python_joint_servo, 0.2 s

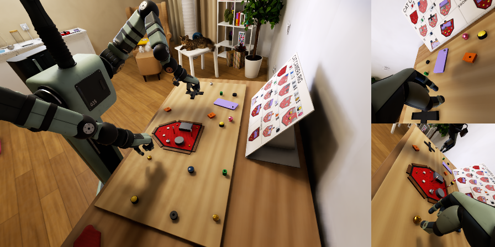R joints 144 30 16 135 0 4 -66, 391 -118 66, -1 0 -100, 54 84 -1, 11, tips 13 22 105, 13 55 105, 5 37 63, -8 34 55. L joints 138 33 35 125 64 15 23, 475 275 93, 1 1 -100, -83 -56 -1, 6, tips 12 -26 105, 13 -52 106, 6 -37 62, -8 -34 55. Torso joints 653. Base. Camera 743 -467 590, -32 68 -66, 94 33 -11
right.servo_j([2.514, 0.524, 0.276, 2.352, 0.001, 0.077, -1.159])
right.gripper.move(0.011)
right.move_thumb(0.013, 0.022, 0.105)
right.move_index(0.013, 0.055, 0.105)
right.move_middle(0.005, 0.037, 0.063)
right.move_ring(-0.008, 0.034, 0.055)
left.servo_j([2.415, 0.569, 0.612, 2.180, 1.118, 0.263, 0.403])
left.gripper.move(0.006)
left.move_thumb(0.012, -0.026, 0.105)
left.move_index(0.013, -0.052, 0.106)
left.move_middle(0.006, -0.037, 0.062)
left.move_ring(-0.008, -0.034, 0.055)
torso.move(0.653)
base.move(0.000, 0.000, 0.000)

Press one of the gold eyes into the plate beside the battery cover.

right.servo_j([2.514, 0.523, 0.277, 2.352, 0.002, 0.076, -1.158])
right.gripper.move(0.008)
right.move_thumb(0.013, 0.023, 0.105)
right.move_index(0.013, 0.053, 0.105)
right.move_middle(0.006, 0.037, 0.063)
left.servo_j([2.439, 0.694, 0.504, 2.085, 1.086, 0.278, 0.267])
left.move_thumb(0.013, -0.026, 0.105)
left.move_index(0.013, -0.053, 0.105)
